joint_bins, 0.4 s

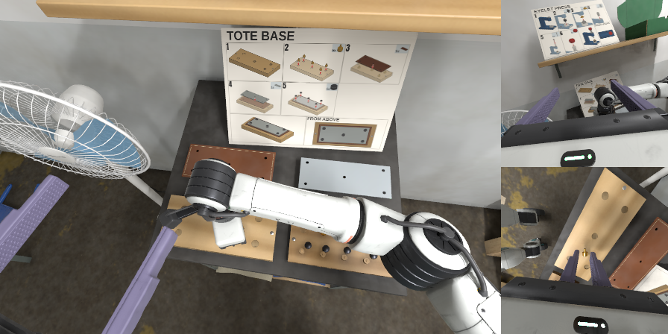R joints 80 -4 -71 59 -110 101 -26, 524 44 77, 1 -1 -100, 100 -9 1, 27. L joints 44 36 2 133 -113 74 8, 488 148 424, 75 -65 -7, -66 -75 -7, 128. Torso joints 368. Base. Camera 364 10 691, 42 -6 -90, -31 -95 -8

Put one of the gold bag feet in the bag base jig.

129 124 121 119 130 125 85 54 128 128 128 128 128 128 128 255 128 128 128 128
